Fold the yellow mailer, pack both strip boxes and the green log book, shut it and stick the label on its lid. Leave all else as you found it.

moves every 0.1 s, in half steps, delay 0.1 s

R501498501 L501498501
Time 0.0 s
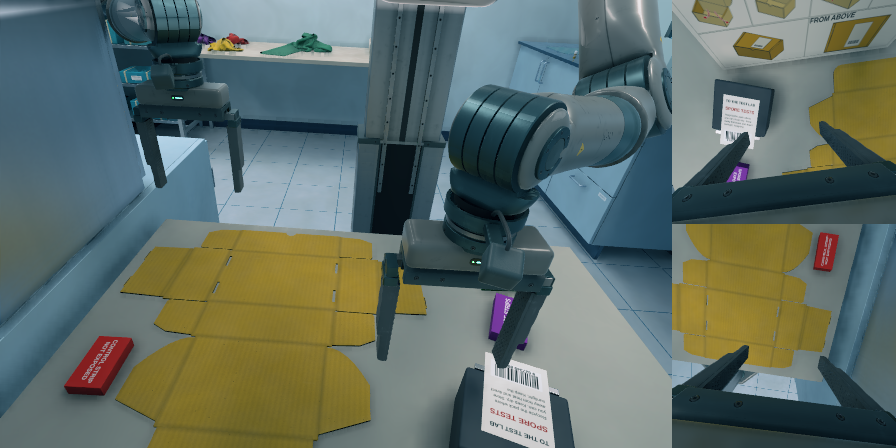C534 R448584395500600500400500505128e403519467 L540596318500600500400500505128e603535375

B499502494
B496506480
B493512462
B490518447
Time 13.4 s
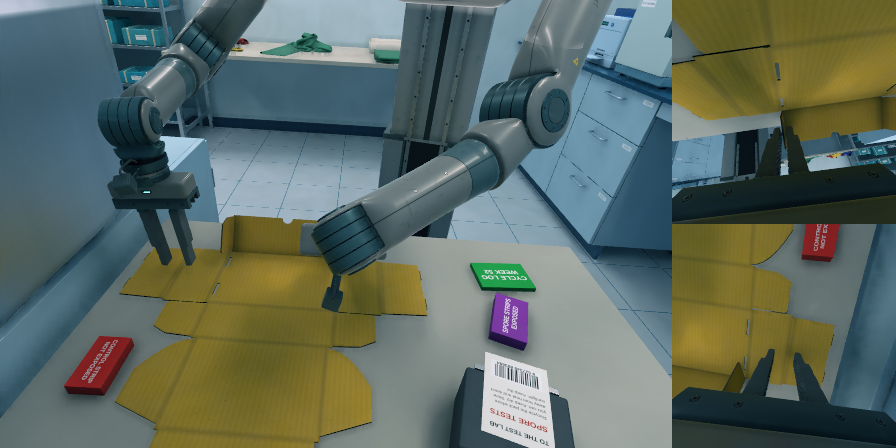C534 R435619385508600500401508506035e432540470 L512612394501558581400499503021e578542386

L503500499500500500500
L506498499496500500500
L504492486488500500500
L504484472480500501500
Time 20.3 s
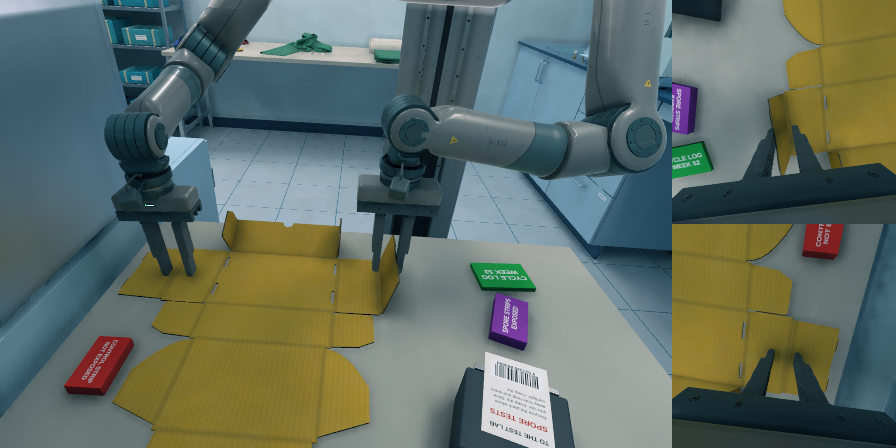C534 R435624384506600499400506505036e434541468 L533613379500600500400500506030e617553387

hold
hold
L507504500
L507510500
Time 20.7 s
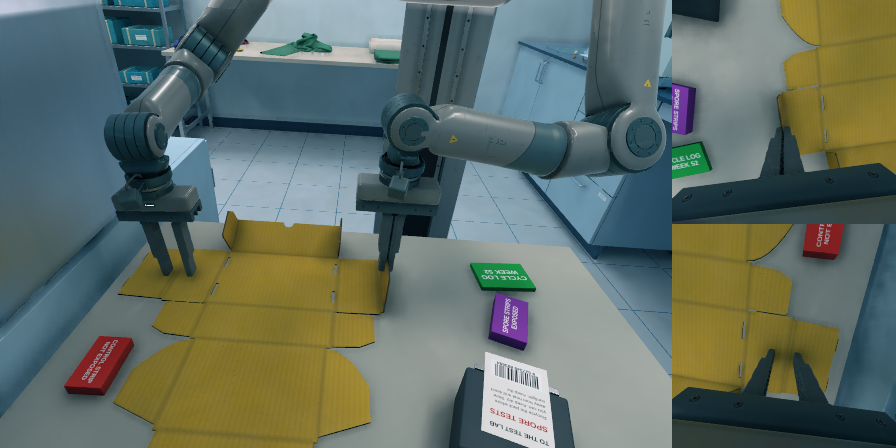C534 R435624384506600499400506505035e434541468 L532613379499600500400499506002e617553387

L507512500
hold
L507508500
hold
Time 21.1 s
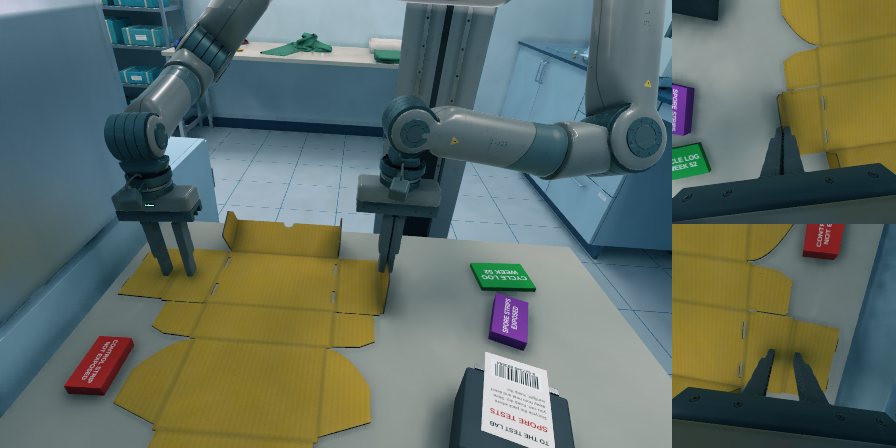C534 R435624384506600499400506505035e435541468 L532614379498600500400498506002e618553388

hold
R507510504
R505496503 L507502500
R505482503 L510498499
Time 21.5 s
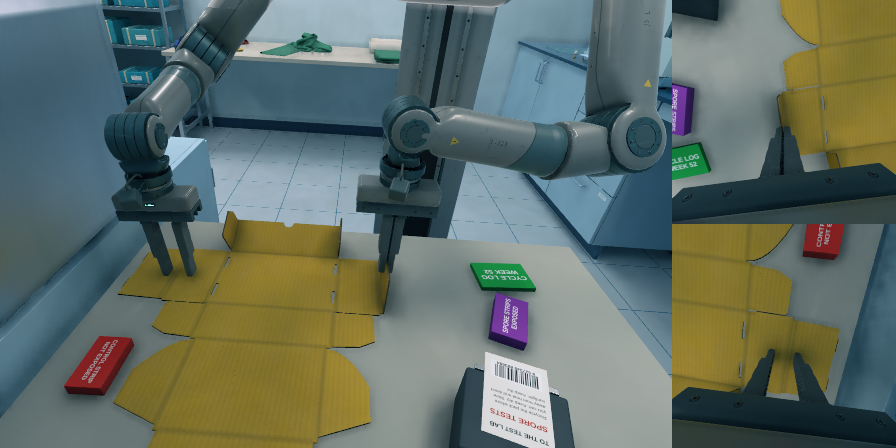C534 R435624384506600499400506505035e435541468 L532614379498600500400498506002e618553388

R505478503 L522498500
L536498500
L555498500
L570498498e561492494
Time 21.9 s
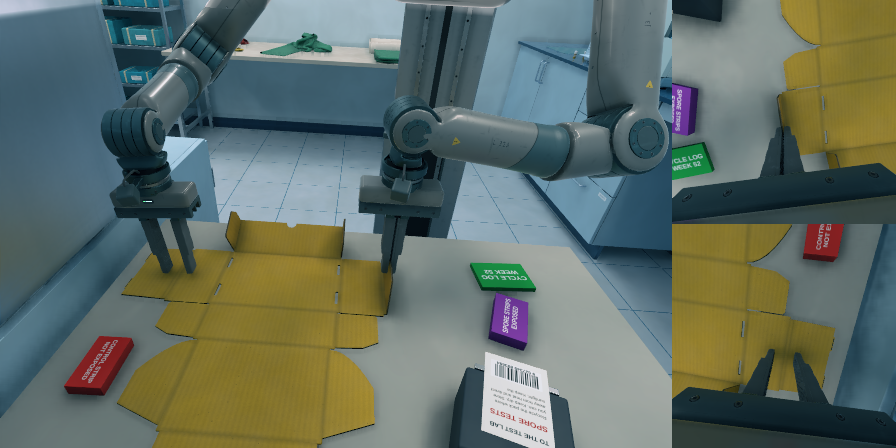C534 R436622384507600499400507505035e434541469 L534614379499600500400499506002e619553388

L576500497e568490494
L577500495
L567500496
L554500497
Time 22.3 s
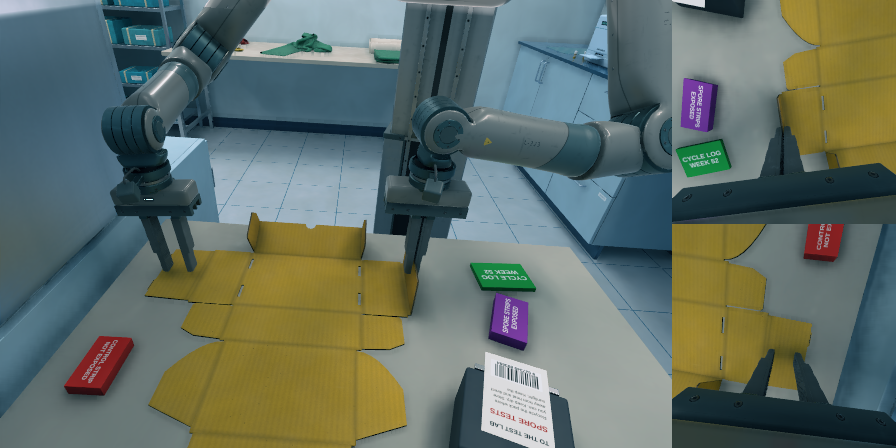C534 R436622384508600499400508505035e434541469 L546614378499600500400499506002e631552387

L533500500
L518502502
L506508502
L504514500
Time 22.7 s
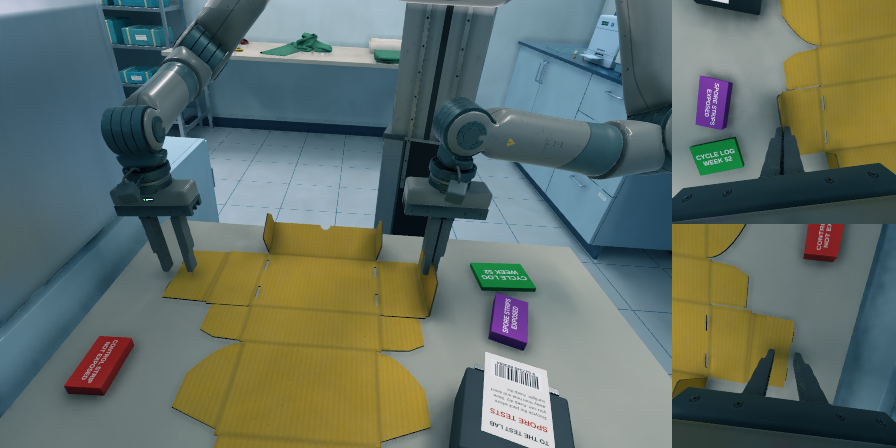C534 R436622384508600499400508505035e434541469 L552614378499600500400499506002e637551388

L502514501
hold
hold
hold
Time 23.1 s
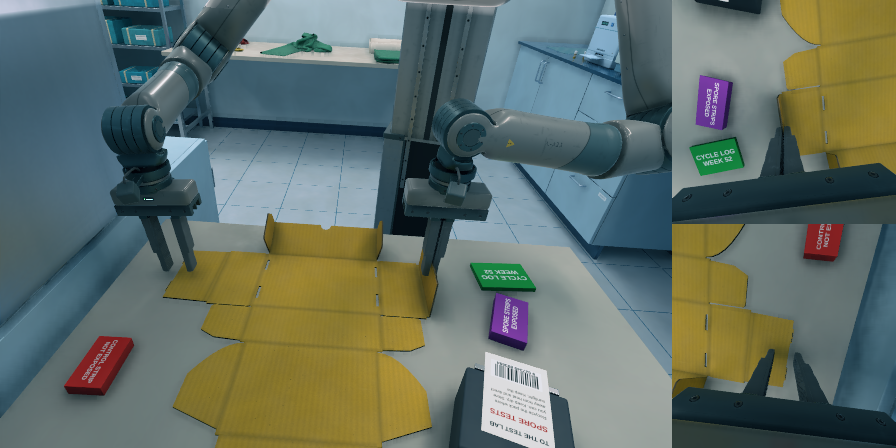C534 R436622384508600499400508505035e434540469 L552614378500600500400500506002e637551388

hold
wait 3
R504506498
R507512497
R507518497
